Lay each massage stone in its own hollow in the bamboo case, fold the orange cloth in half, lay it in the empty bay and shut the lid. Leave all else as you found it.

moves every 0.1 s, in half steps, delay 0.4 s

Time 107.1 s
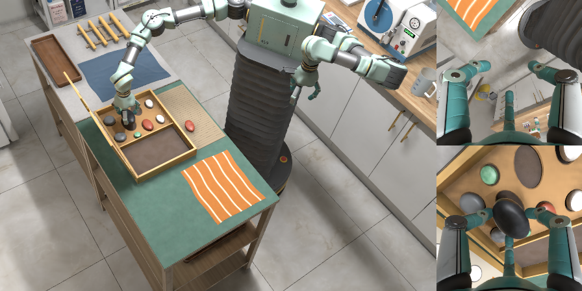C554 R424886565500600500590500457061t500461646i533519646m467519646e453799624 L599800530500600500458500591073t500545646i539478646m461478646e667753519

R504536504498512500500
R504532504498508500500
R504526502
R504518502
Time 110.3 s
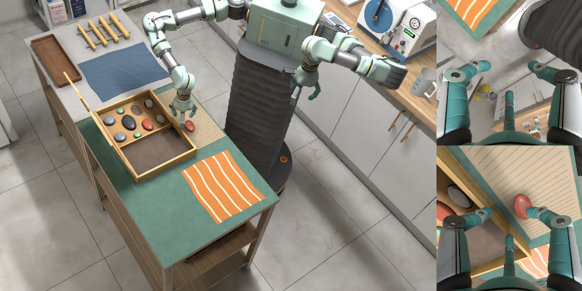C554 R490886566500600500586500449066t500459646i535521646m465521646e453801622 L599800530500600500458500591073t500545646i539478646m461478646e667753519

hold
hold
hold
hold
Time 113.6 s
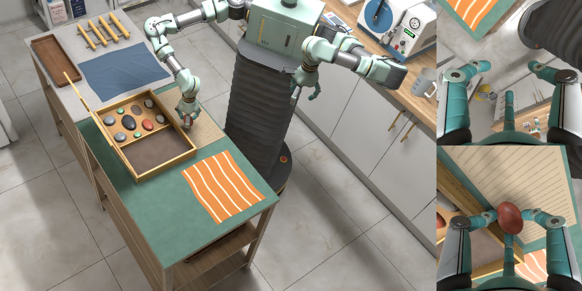C554 R492888567500600501587501451046t500469645i528515646m473515646e454802620 L599800530500600500458500591073t500545646i539478646m461478646e667753519

R375496540500488500500e492484560
R375498540500488502500e494486546
R377500540500488502500
R379506540500488502500
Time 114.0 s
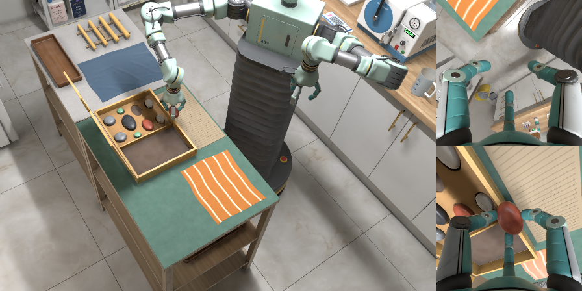C554 R473882572500600500591500457046t500469645i528515646m473515646e450795633 L599800530500600500458500591073t500545646i539478646m461478646e667753519

R383508538500488500500
R401512532
R423510525500494502500m512497497
R455506516
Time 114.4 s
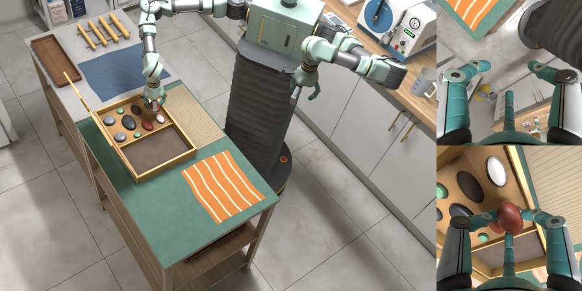C554 R452883579500600500593500464046t500469645i528515646m473515646e449793642 L599800530500600500458500591073t500545646i539478646m461478646e667753519

R480500507
hold
hold
hold
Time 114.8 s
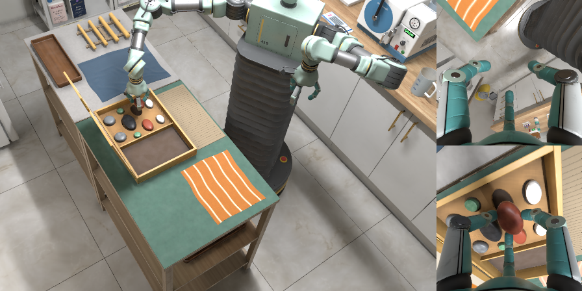C554 R434885584500600501595500469046t500469645i528515646m473515646e449794645 L599800530500600500458500591073t500545646i539478646m461478646e667753519

hold
hold
hold
R506496500
hold
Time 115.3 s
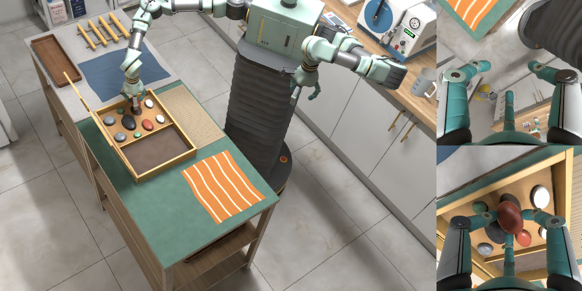C554 R431886585499600500595501470046t500469645i528515646m473515646e449794645 L599800530500600500458500591073t500545646i539478646m461478646e667753519

Ri487495496
hold
hold
R504510502500498498500
R506524502500496498500
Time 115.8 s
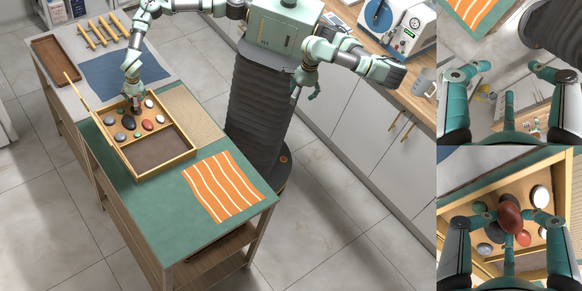C554 R431886585499600500595501470046t500469645i528515646m473515646e449794645 L599800530500600500458500591073t500545646i539478646m461478646e667753519

R506534502498494498500
R506536500
R504534502
R504528502
R504522502i486494495
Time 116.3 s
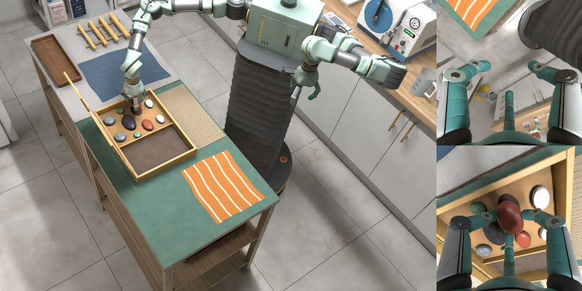C554 R431888585500600501596500471046t500470645i528515646m473515646e449795645 L599800530500600500458500591073t500545646i539478646m461478646e667753519

R502514500t500505499i490496497m509498497
Rt500502499i496499499m503499499
R502500500t500499500i501500500m499500500
Rt500498500i502501500m498501500
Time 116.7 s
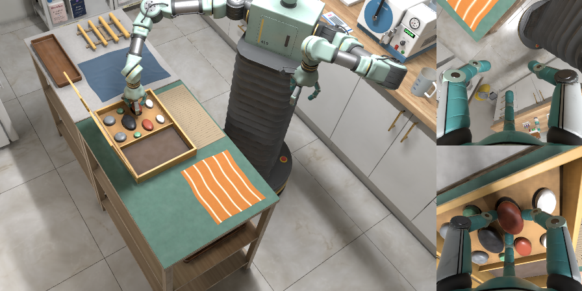C554 R432894585501600500596499473046t500470645i528516646m473515646e450798643 L599800530500600500458500591073t500545646i539478646m461478646e667753519

R504496502t500497500i503501500m498502500
Ri502501500
Rt500498500i501501500m498502500
Rt500498500m498501500
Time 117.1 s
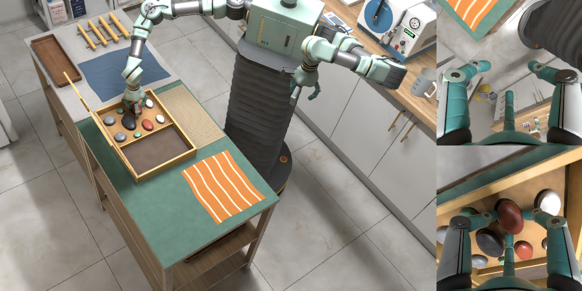C554 R431897585501600500596499473048t500469645i529516646m472516646e450799642 L599800530500600500458500591073t500545646i539478646m461478646e667753519

R502492502t500498501i501501501
R502468500t500498501
R506438500t500494501i504503501m495502501
R516406495t500491500i507504500m492504500
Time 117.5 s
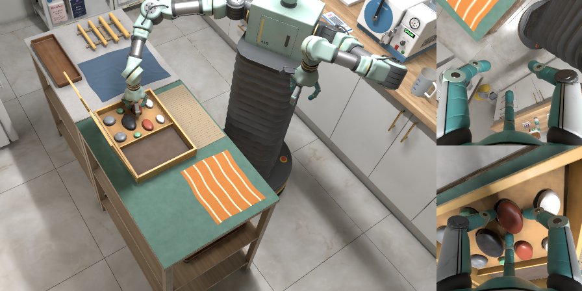C554 R432897585501600500596499472053t500466645i531517646m470518646e450799642 L599800530500600500458500591073t500545646i539478646m461478646e667753519

R534390491500504500500m493504500
R557388482502508500500e497452514
R577398473502510500500e498460500
R593410465502512500500e499466486
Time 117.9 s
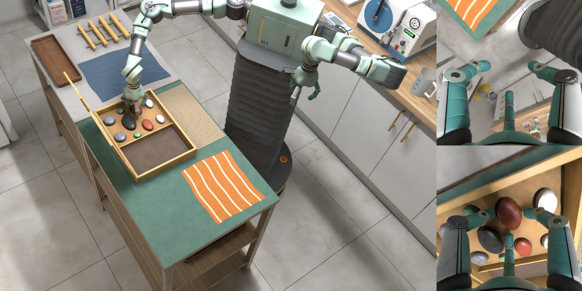C554 R432893585501600500596499472058t500463646i533519647m468518646e450797644 L599800530500600500458500591073t500545646i539478646m461478646e667753519

R601422464500514500500e497472474
R605426462500514500500
R603426464500514498500
R595432469500512498500
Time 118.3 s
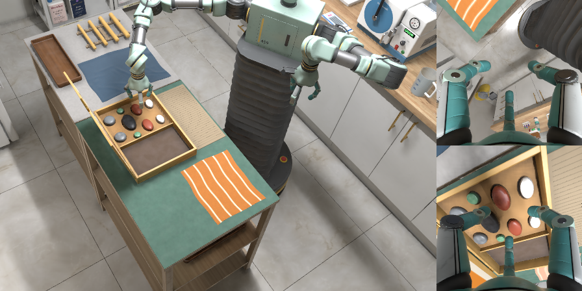C554 R439875582500600500595500469073t500455646i539522647m461522646e449790648 L599800530500600500457500591073t500545646i539478646m461478646e667752519

R579442475500510498500
R553462484
R528480493502504500500
R510492498
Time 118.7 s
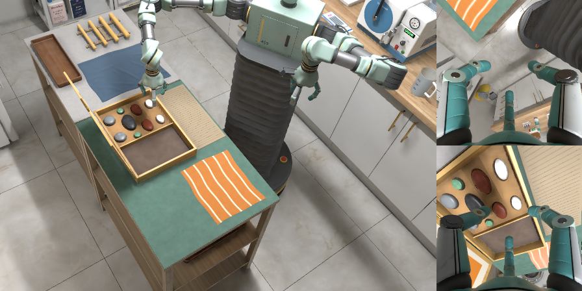C554 R456862576500600500592500461074t500455646i539522647m461522646e449785644 L599800530500600500458500591073t500545646i539478646m461478646e667753519

hold
hold
hold
B501503498
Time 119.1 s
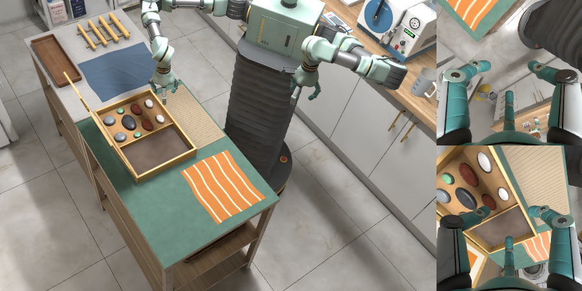C554 R467855572500600500590500457074t500455646i539522647m461522646e449783640 L599800530500600500458500591073t500545646i539478646m461478646e667753519

B506511492
B512523482
B519535473
B524544466
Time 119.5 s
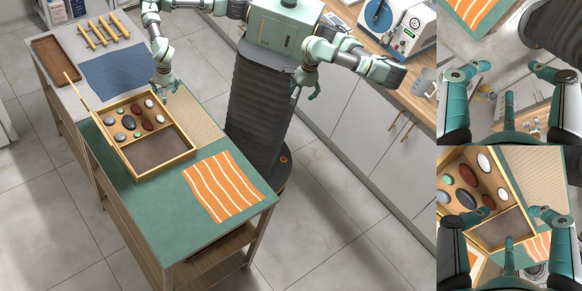C554 R467855572500600500590500457074t500455646i539522647m461522646e449783639 L599800530500600500458500591073t500545646i539478646m461478646e667753519

B528551461
B530555458
B531555457
B530552459
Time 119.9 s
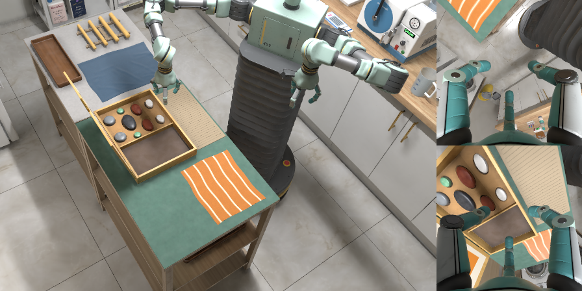C554 R469855572501600500588499452074t500455646i539522647m461522646e456782637 L599799524500600499462501592073t500545646i539478646m461478646e668753508

B526547463
B522540469
B516530476
R500498508498500500500 B510519485
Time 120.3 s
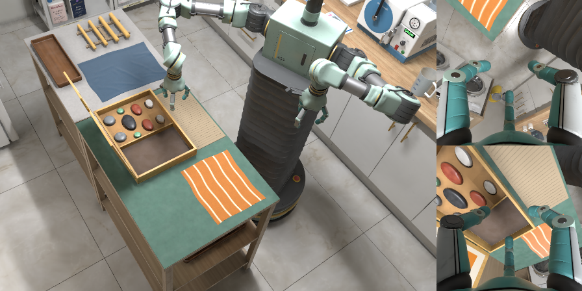C554 R479854564500600501582500442074t500455646i539522647m461522646e472783633 L602800500500600500473500596073t500545646i539478646m461478646e667753478

hold
hold
hold
hold
